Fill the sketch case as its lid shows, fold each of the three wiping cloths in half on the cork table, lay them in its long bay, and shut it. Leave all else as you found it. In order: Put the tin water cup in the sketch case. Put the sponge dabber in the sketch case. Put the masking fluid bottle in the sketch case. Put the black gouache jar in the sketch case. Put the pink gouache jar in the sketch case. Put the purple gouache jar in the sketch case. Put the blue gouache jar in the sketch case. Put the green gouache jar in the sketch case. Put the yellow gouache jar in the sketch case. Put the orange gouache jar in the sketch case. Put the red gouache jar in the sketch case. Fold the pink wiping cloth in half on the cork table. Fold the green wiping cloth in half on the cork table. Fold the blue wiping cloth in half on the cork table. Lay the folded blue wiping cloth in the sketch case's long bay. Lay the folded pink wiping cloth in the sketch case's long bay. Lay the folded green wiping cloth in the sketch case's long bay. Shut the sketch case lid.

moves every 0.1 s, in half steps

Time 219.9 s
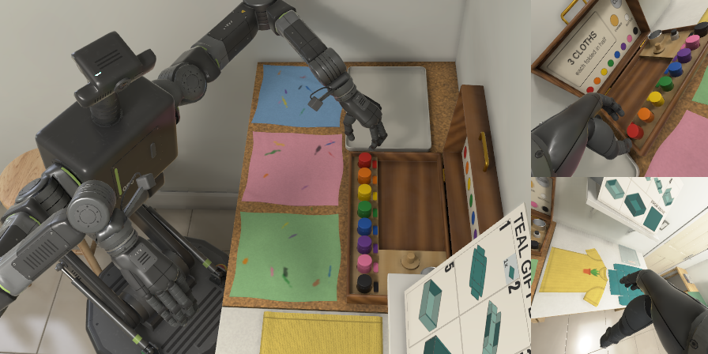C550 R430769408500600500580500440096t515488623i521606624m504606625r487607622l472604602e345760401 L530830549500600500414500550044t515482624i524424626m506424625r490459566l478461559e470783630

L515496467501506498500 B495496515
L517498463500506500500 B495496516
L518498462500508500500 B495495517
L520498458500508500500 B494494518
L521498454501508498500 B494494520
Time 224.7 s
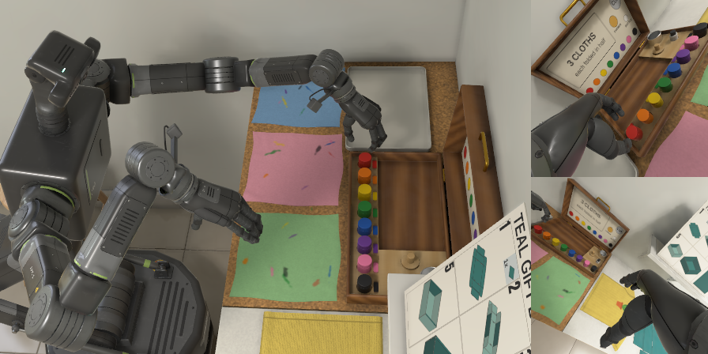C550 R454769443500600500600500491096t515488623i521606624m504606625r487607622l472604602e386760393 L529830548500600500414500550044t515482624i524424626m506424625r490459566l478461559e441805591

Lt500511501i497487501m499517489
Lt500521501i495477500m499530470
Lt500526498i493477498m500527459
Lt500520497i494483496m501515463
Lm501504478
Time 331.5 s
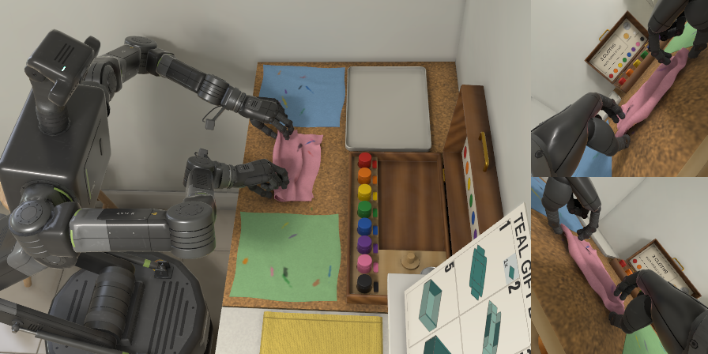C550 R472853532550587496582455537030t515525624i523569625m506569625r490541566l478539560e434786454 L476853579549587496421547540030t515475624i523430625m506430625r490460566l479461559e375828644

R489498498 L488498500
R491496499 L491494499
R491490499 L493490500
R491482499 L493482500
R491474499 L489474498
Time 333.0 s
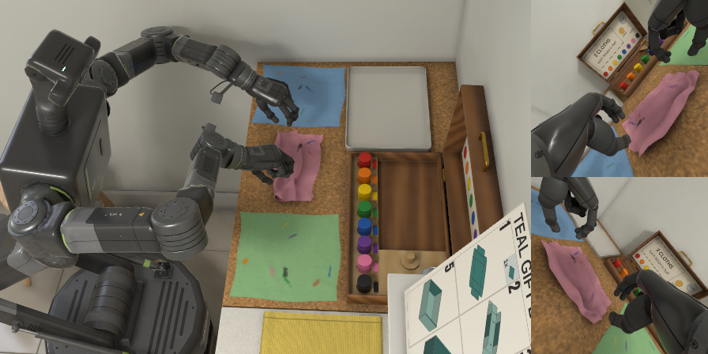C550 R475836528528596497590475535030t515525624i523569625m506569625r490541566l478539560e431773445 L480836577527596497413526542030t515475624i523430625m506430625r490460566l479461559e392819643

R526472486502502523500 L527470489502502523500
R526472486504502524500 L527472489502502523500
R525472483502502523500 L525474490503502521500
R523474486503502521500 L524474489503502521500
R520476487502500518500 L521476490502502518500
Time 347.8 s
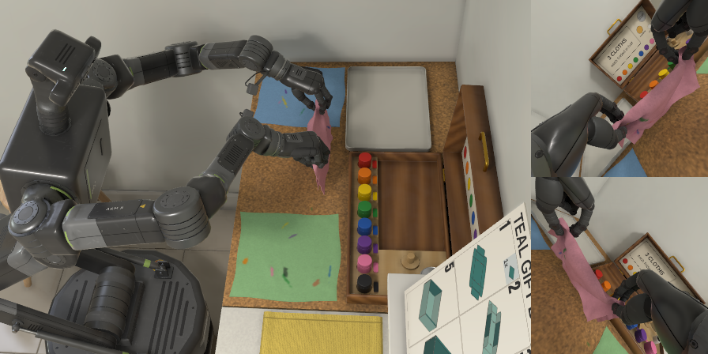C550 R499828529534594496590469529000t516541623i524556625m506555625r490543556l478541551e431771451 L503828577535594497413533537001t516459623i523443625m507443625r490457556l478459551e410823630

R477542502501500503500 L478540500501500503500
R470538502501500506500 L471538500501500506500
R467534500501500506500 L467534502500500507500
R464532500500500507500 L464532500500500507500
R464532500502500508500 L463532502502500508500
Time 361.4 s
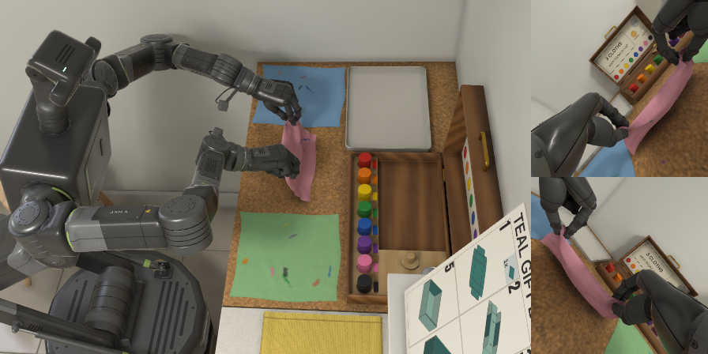C550 R481839531544590496586459530000t516541623i524556625m506555625r490543556l478541551e433777450 L485838579543590497417541537000t515464626i525451625m508449627r490457556l478458551e390825641

R467530502499500497500 L468530501499500497500
R470530502501500496500 L468532501501500496500
R471532500 L471534500
R471532500499500497500 L471532500499500497500
R471530500499502497500 L471532500499500497500
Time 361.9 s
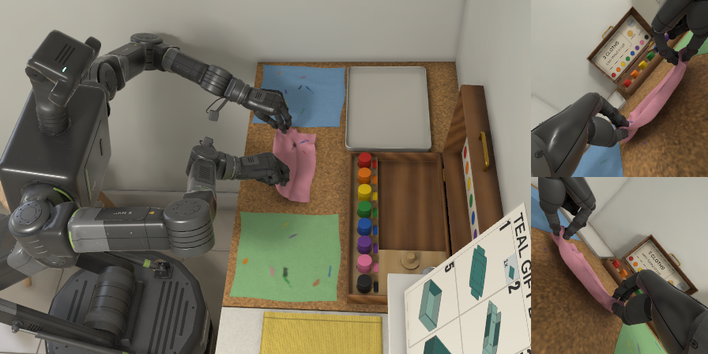C550 R474847532546589496585457530000t516541623i524556625m506555625r490543556l478541551e433782452 L478846579546589496418544537000t515464626i525451625m508449627r490457556l478458551e381825644

R470530502499500497500 L472530503
R473526501 L473528501
R477520499 L477522502
R479516499 L481518500
R484512499 L484512499
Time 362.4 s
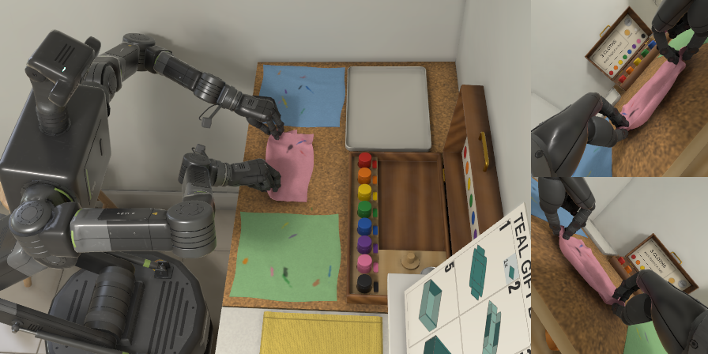C550 R469853532547588496585456530000t516541623i524556625m506555625r490543556l478541551e434787455 L473853580546589496418544537000t515464626i525451625m508449627r490457556l478458551e374826645

R488508500 L487508498
L491504499
hold
hold
hold
R498498499
hold
L500500500
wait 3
Lt501487496i498505498m498506497r500500501l500500501
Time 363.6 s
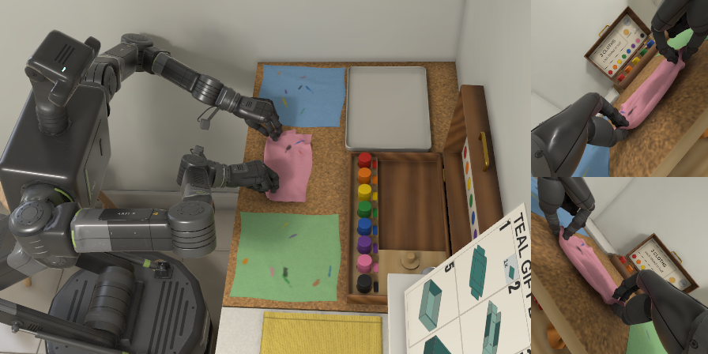C550 R468854532547588496585456530000t516541623i524556625m506555625r490543556l478541551e434788455 L472854580546589496418544537000t515464626i525451625m508449627r490457556l478458551e373827645

Lt501498498i500494501m498495499r500501502l501502502
Lt500510499i501483501m499484499r500501505l501502505
Lt500515499i500479501m499480499r500502505l501502507
Lt500516499i499482499m499482499l500501506
Lt500514500m499491500r500500502
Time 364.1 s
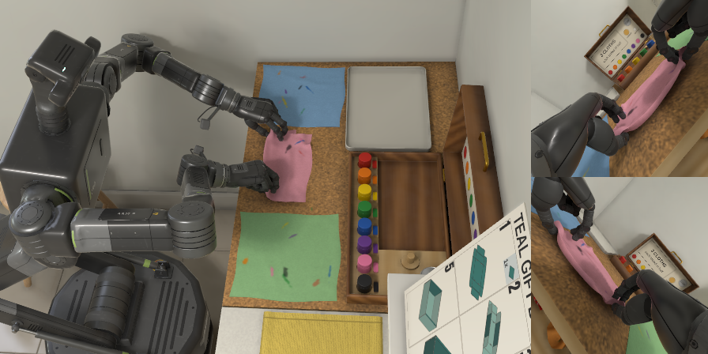C550 R468854532547588496585456530000t516541623i524556625m506555625r490543556l478541551e434788455 L472854580546589496418544537028t515472623i524430626m506429625r490459562l479461558e373827645

Lt500512501r500500502l500500502
Lt500512501r500500502
L497500498t500512501r500500502
L497500498500500500500t500512501r500500502
Lt501512502
L496502499t501512502r500501501
L493502500r500501501e495492504
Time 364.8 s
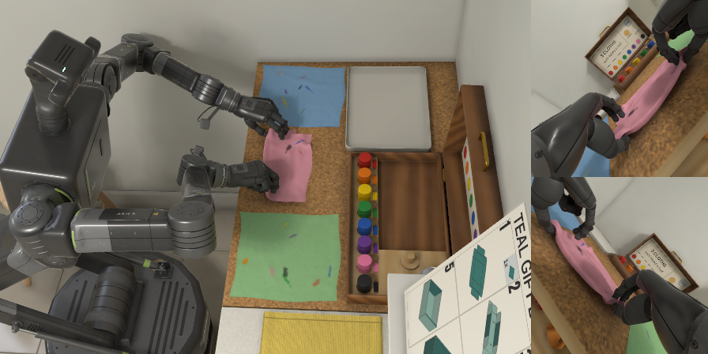C550 R468854532547588496585456530000t516541623i524556625m506555625r490543556l478541551e434788455 L472853580547588496418545537035t515477623i524427625m506427626r490459565l479461559e373827645

L488502500500500500500t501512502e492490505
L488502500
L488504500
L488504500t501512501
L487502498
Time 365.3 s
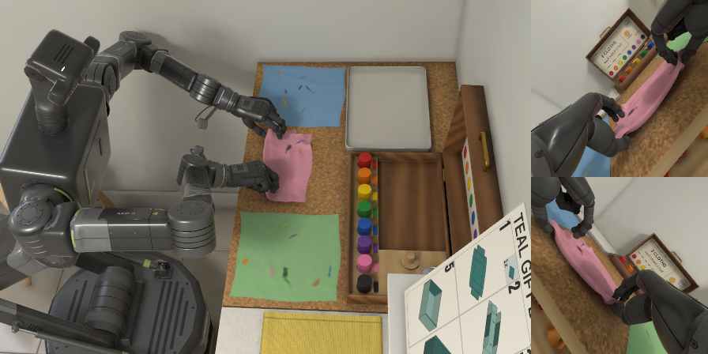C550 R468854532547588496585456530000t516541623i524556625m506555625r490543556l478541551e434788455 L471853580547588496419545537035t515477624i524427625m506427626r490460566l479461559e371825646

L487502498t501513501
L487502498t502513501
L488500500t502513501
L491494499
L491486499
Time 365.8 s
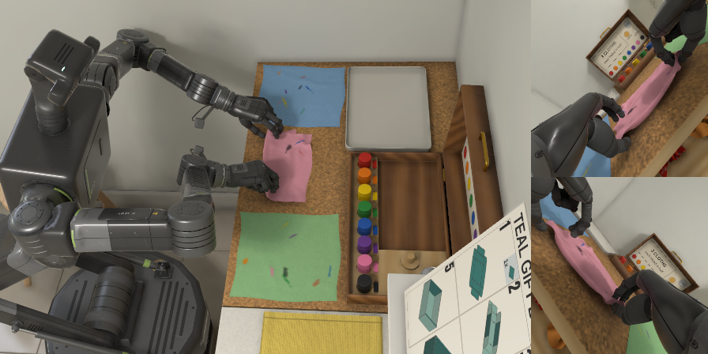C550 R468854532547588496585456530000t516541623i524556625m506555625r490543556l478541551e434788455 L469852580547588496419545537038t515481625i524427625m506427626r490460566l479461559e370823646

L489478498
L492470497501500503500t501505500
L497466498500500507500t499494500
L504468498501500513500t499490499
L509476497502498518500t499490499
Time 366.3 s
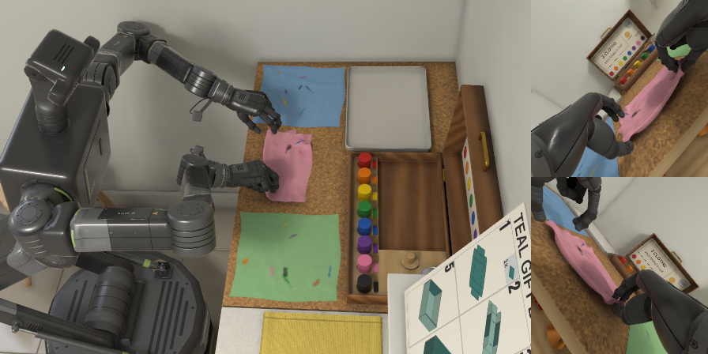C550 R468854532547588496585456530000t516541623i524556625m506555625r490543556l478541551e434787455 L468847580543590496417541537043t516485625i524427625m506427626r490460566l479461559e373818649

L515482495502498523500
L517484497502498523500
L517486497500498522500
L515484495500498522500
L516484494502500523500
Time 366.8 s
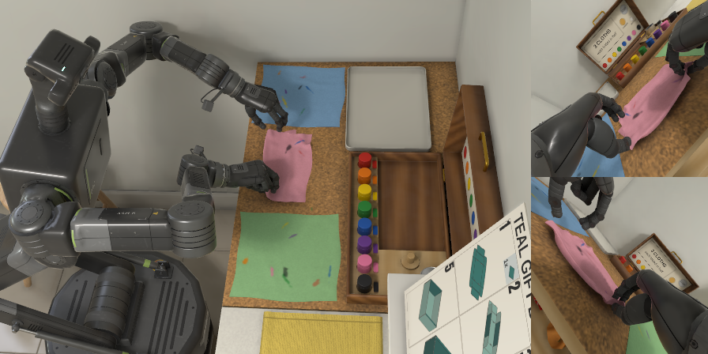C550 R468854532547588496585456530000t516541623i524556625m506555625r490543556l478541551e434788455 L471844580526597498410525535037t515479624i524427625m506427626r490460566l479461559e384818646

L516484494502500523500
L517486497502498523500
L517486497501498520500
L514486497502498518500
L510490495501500517500
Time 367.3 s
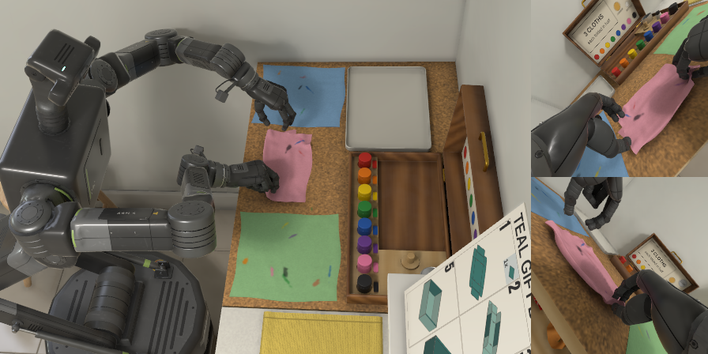C550 R468854532547588496585456530000t516541623i524556625m506555625r490543556l478541551e434788455 L475841579508600499407508535037t515479624i524427625m506427626r490460566l479461559e395821641

L508490495501500513500
L505492496501500510500
L504492498501498506500
hold
hold
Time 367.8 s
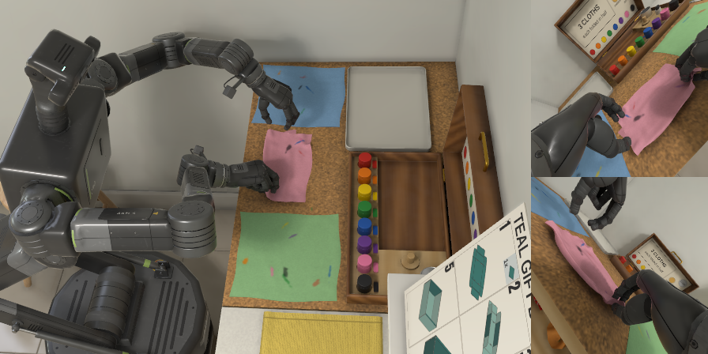C550 R468854532547588496585456530000t516541623i524556625m506555625r490543556l478541551e434787455 L476840579501600500406501534037t515479624i524427625m506427626r490460566l479461559e400821638

hold
L506500499499500497500
L516500498501498496500
L530502498498498492500
L538502496499496487500
L545504496498496484500
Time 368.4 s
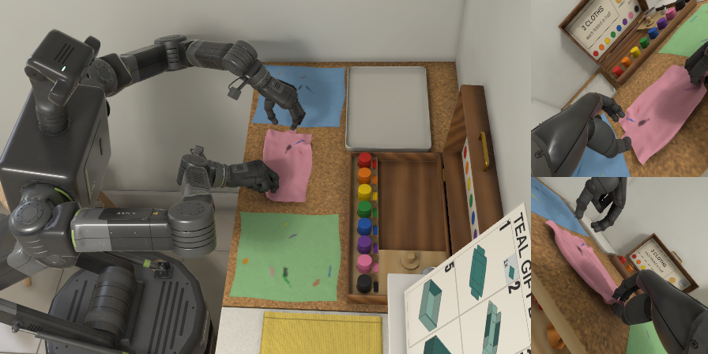C550 R468854532547588496585456530000t516541623i524556625m506555625r490543556l478541551e434787455 L481841579505600499406505533037t515479624i524427625m506427626r490460566l479461559e402822636

L548506496498494484500
L550506497498494484500
L550504497498494484500
L550504497499494483500
L549506498499494483500
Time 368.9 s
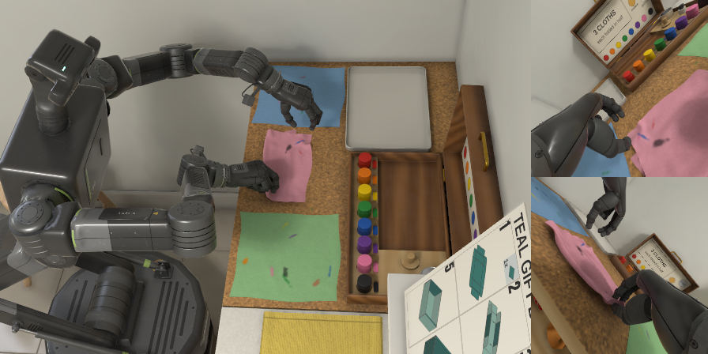C550 R468854532547588496585456530000t516541623i524556625m506555625r490543556l478541551e434787455 L494842578517598498406517528037t515479624i524427625m506427626r490460566l479461559e405826632

L543516497498496484500
L534524499499496487500
L519532496
L507532497
L498526499
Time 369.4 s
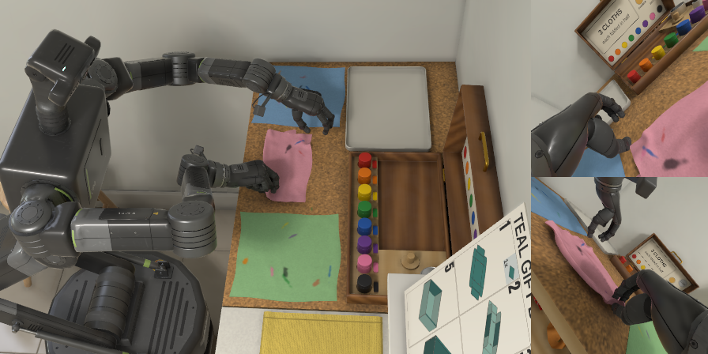C550 R468854532547588496585456530000t516541623i524556625m506555625r490543556l478541551e434787455 L502849578525597498407525526037t515479624i524427625m506427626r490460566l479461559e405831629

L498516499
L498506499
hold
hold
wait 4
L498494499
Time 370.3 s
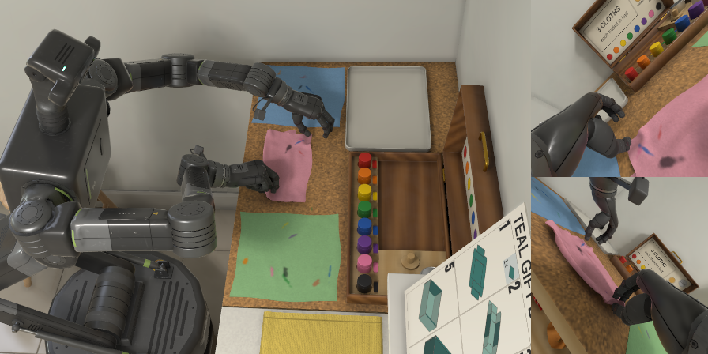C550 R468854532547588496585456530000t516541623i524556625m506555625r490543556l478541551e434787455 L502851578525597498407525526037t515479624i524427625m506427626r490460566l479461559e404832628

hold
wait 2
L497498498
L497500498
L497502498
L498504499
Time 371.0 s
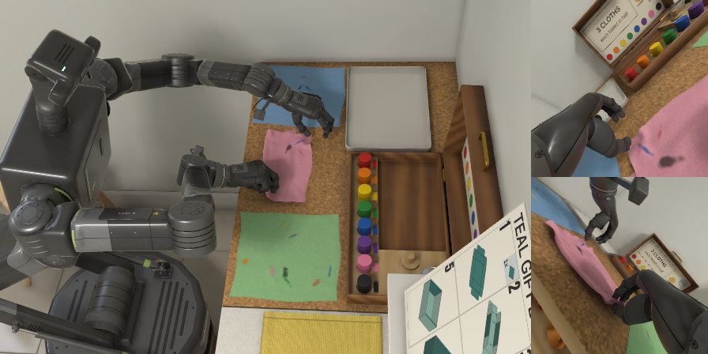C550 R468854532547588496585456530000t516541623i524556625m506555625r490543556l478541551e434787455 L501851578525597498407525526037t515479624i524427625m506427626r490460566l479461559e404832629

L498504499
L499504497
L499504497
L497504498
L497504498
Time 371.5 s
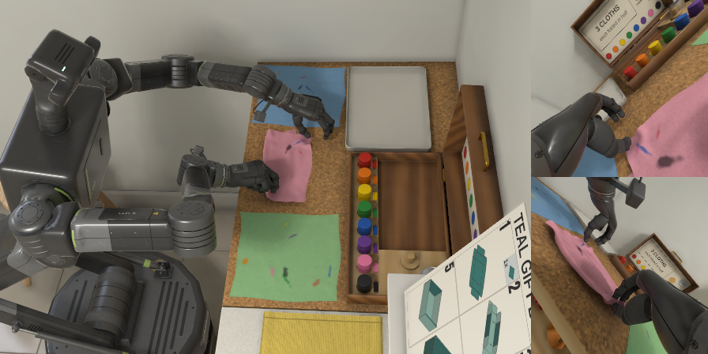C550 R468854532547588496585456530000t516541623i524556625m506555625r490543556l478541551e434787455 L502853578525597498407525526037t515479624i524427625m506427626r490460566l479461559e404832628

L498504499
L498504499
L498504499
L498502499
L498496499
hold
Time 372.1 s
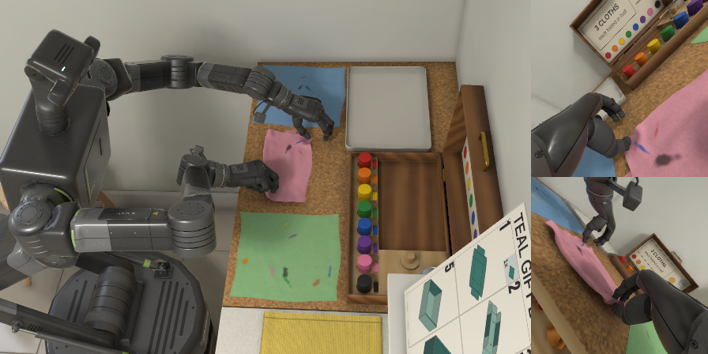C550 R468854532547588496585456530000t516541623i524556625m506555625r490543556l478541551e434787455 L501854578525597498407525526036t515479624i524427625m506427626r490460566l479461559e404833628

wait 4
L498498499
hold
L498500499
L496500499
L491502499
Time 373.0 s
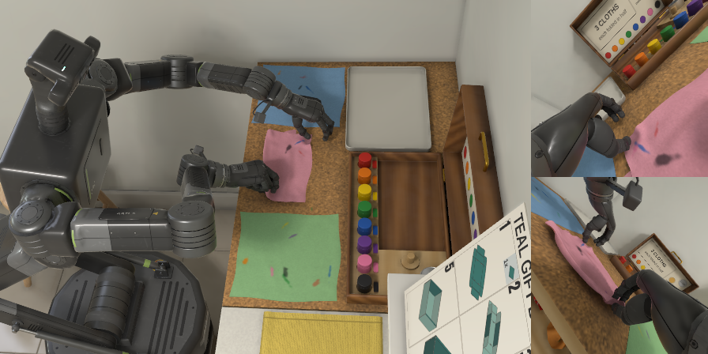C550 R468854532547588496585456530000t516541623i524556625m506555625r490543556l478541551e434787455 L501854578525597498407525526036t515478624i524427625m506427626r490460566l479461559e403833628

L488502500
L488500500t499502501
L487498498
L486500500t499505501
L486500500t500505501
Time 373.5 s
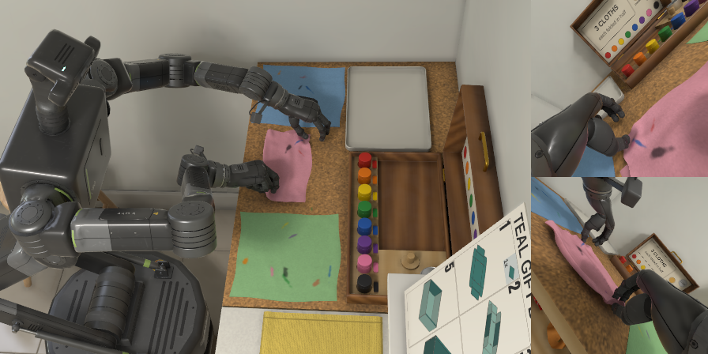C550 R468854532547588496585456530000t516541623i524556625m506555625r490543556l478541551e434788455 L499854578526597498407525526033t515475624i524427625m506427626r490460566l479461559e402833630

L486500500t500506501
L484500499t500507501
L484500499t501507501
L484500499t501508501
L484502499
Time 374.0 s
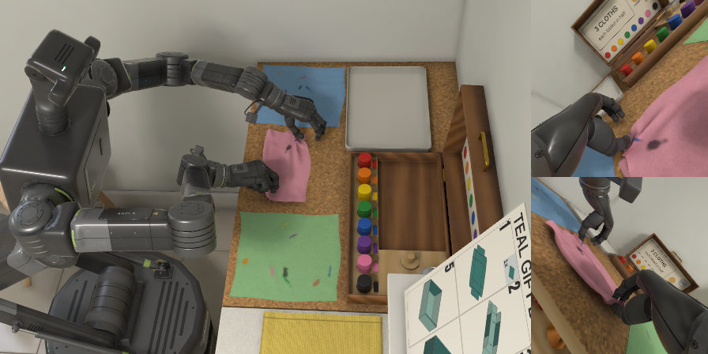C550 R468854532547588496585456530000t516541623i524556625m506555625r490543556l478541551e434788455 L496854578526597498407525526034t515476624i524427625m506427626r490460566l479461559e400832631

L484502499t501508501
L486500500t501509501
L486500500
L487500501
L491502499t501509500
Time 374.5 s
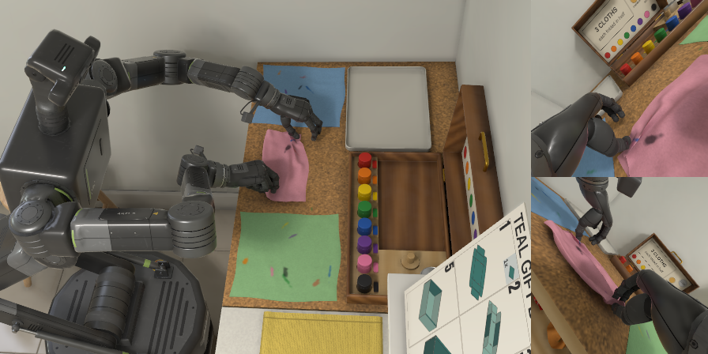C550 R468854532547588496585456530000t516541623i524556625m506555625r490543556l478541551e434788455 L493854579526597498407525526036t515478625i524427625m506427626r490460566l479461559e398832633

hold
L497502498
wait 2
L498500499t500507501
L502500497
L507500497
L509502497
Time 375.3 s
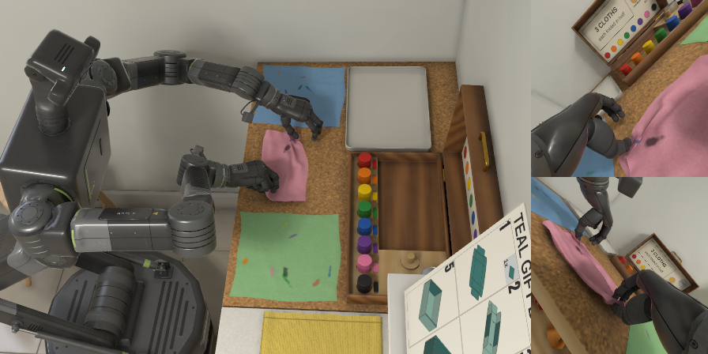C550 R468854532547588496585456530000t516541623i524556625m506555625r490543556l478541551e434788455 L494854578526597498407525526039t515482624i524427625m506427626r490460566l479461559e398832632

L511502498t500504501
L513502499t500501500
L514504500t500499500
L516504498499500497500t499496500
L516502498t498492500
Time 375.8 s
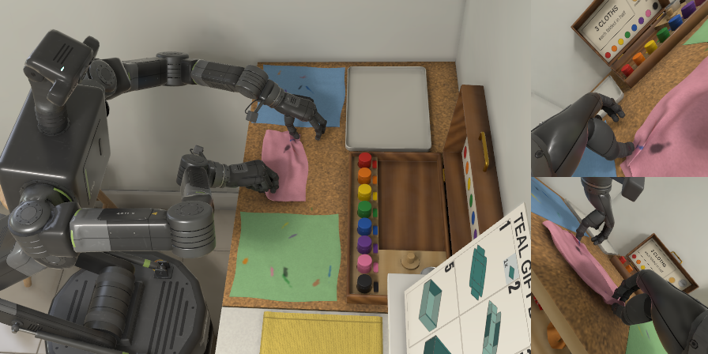C550 R468854532547588496585456530000t516541623i524556625m506555625r490543556l478541551e434788455 L496853578525597498407525526047t517489625i524427625m506427626r490460566l479461559e401832631

L517502497t498489500
L517500497t499488499
L514498497t499489499
L511498498t500492499
L508496498t500498500
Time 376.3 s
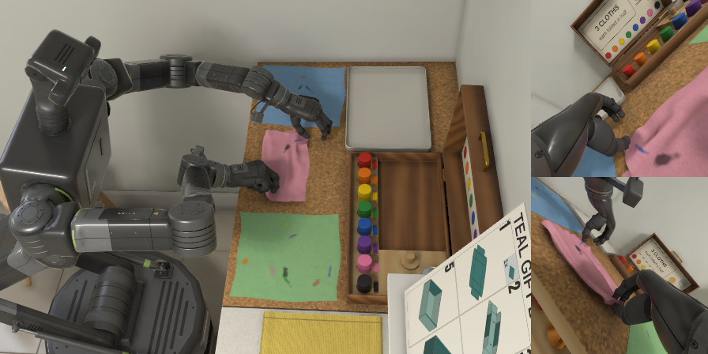C550 R468854532547588496585457530000t516541623i524556625m506555625r490543556l478541551e434788455 L500854578526597498407525526034t514476624i524427625m506427626r490460566l479461559e403833629

L505496496t501502500
Lt500503500
Lt500503500
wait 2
L498490499t500502500i500498500m500498500
L497480498
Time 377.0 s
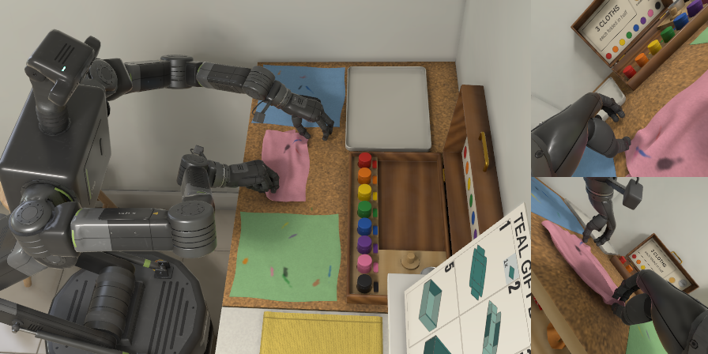C550 R468854532547588496585456530000t516541623i524556625m506555625r490543556l478541551e434787455 L501853578526597498407526526037t515479624i524427625m506427626r490460566l479461559e403833628

L493468500501500503500
L486460500
L468464501501500510500
L451472502500498514500
L441480502502498518500
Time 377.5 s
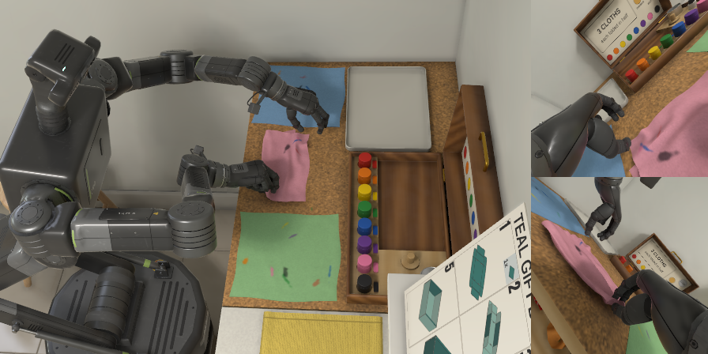C550 R468854532547588496585456530000t516541623i524556625m506555625r490543556l478541551e434787455 L496846578521598498406521525040t515480624i524425625m506425626r490460566l479461559e404829631

L437484502502498518500
L438486503501498520500
L438486503501498520500
L444486502501498517500
L450486500502498516500
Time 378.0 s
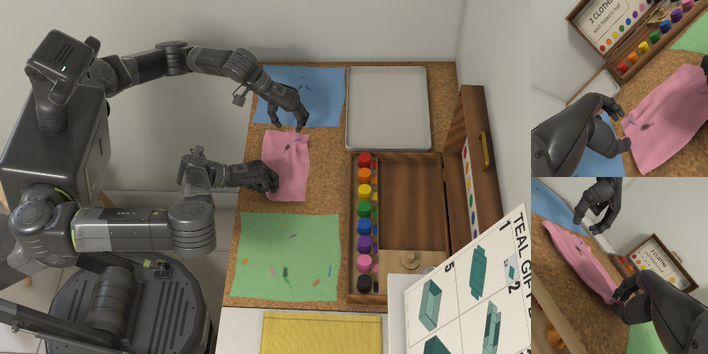C550 R468854532547588496585456530000t516541623i524556625m506555625r490543556l478541551e434787455 L481843579506600499403506524040t515480624i524425625m506425626r490460566l479461559e401825635

L461490501501498513500
L474492500
L486494500499500504500
L493496500501500503500
hold
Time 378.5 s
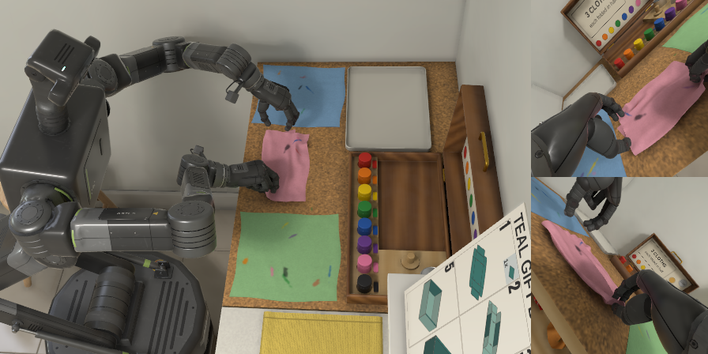C550 R468854532547588496585456530000t516541623i524556625m506555625r490543556l478541551e434788455 L475842580500600500403500523040t515480624i524425625m506425626r490460566l479461559e400823637

hold
hold
hold
L492502497t501497500i500501500m500502499
L487506498500502500500t501493499i500503500m500504499r500500499l500500499
L478512500t500498500i500501500m500501500r500500501l501500500
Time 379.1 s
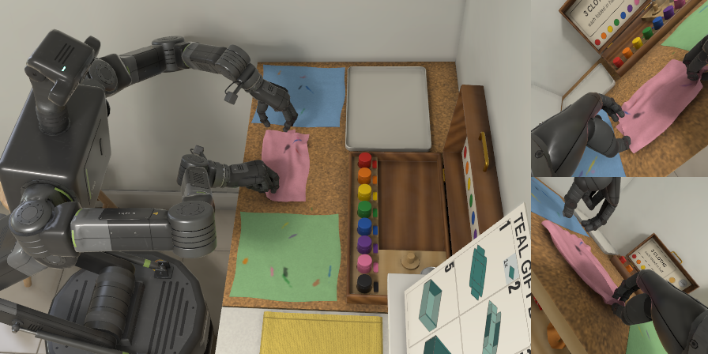C550 R468854532547588496585456530000t516541623i524556625m506555625r490543556l478541551e434788455 L474843580500600500403500524034t515476624i524427625m506428625r490460565l478461559e399824637

L475514502499504497500t500502500i500501500
L470518502r500500501l500500501
L473520501
L478522500500502500500
L486526500
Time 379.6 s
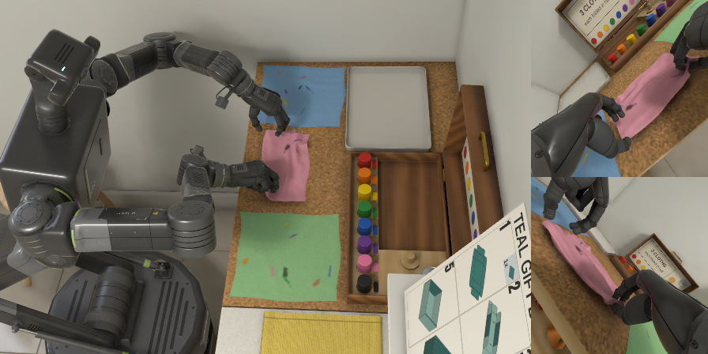C550 R468854532547588496585456530000t516541623i524556625m506555625r490543556l478541551e434787455 L469848581501600500403501525038t515480624i524427625m506427625r490460566l478461560e393823641

L491530499500502500500
L497530498
L498524499
L498514499
hold
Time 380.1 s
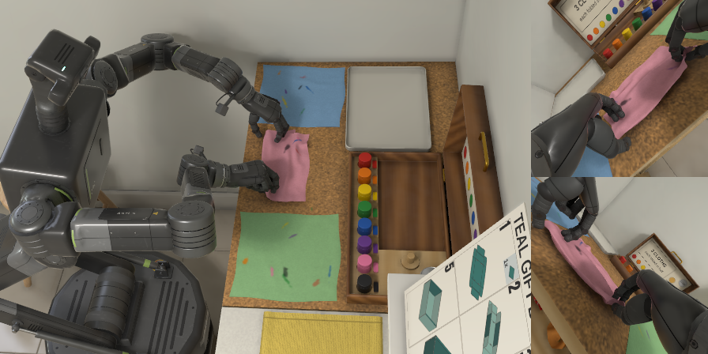C550 R468854532547588496585456530000t516541623i524556625m506555625r490543556l478541551e434788455 L468854581501600500403501526038t515480624i524427625m506427625r490460566l478461560e390824641

hold
Lm500501500
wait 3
L498500499
Lm501500500
L498502499
L497502498
L499502497
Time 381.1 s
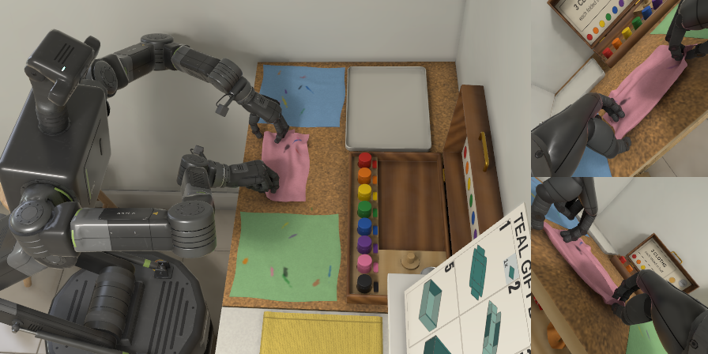C550 R468854532547588496585456530000t516541623i524556625m506555625r490543556l478541551e434788455 L468855581501600500403501526037t515480624i524427625m507427625r490460566l478461560e390824641

hold
L498502499m499500500
hold
L497500498
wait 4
Lt500497500i500503500m500502501
Lt500492500i500504500m500508500
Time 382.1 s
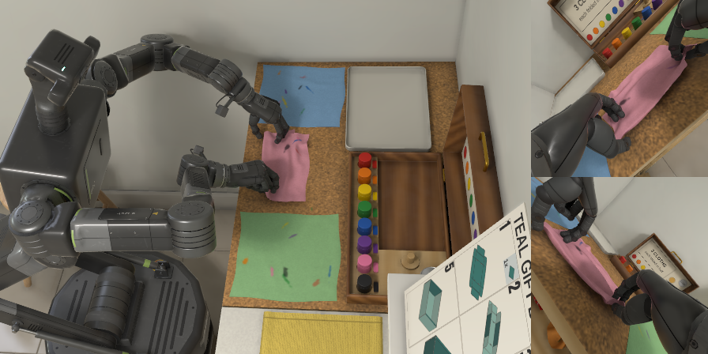C550 R468854532547588496585456530000t516541623i524556625m506555625r490543556l478541551e434788455 L468855580501600500403501526037t515479624i524428625m506428625r490460566l478461560e389825641

Lt500491500i500505500m500504500
Lt500496500i500505500m500505500
Lt500497500i500504500m500505500
Lt500498500i500504500
Lt500499500i500501500m500501500
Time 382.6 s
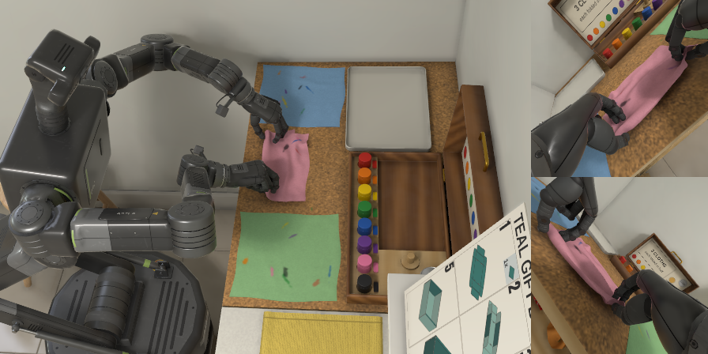C550 R468854532547588496585456530000t516541623i524556625m506555625r490543556l478541551e434788455 L468855580502600500403502526022t515471624i524435625m506432626r490460566l478461560e390825641

Lt500495499i500503500m500503499r500500498l501500499
Lt501491498i499505499m500506498r500500497l501500497
hold
Lt500493498r500500497l501500497
Lt500496499i500503499m500504499r500500497l501500497
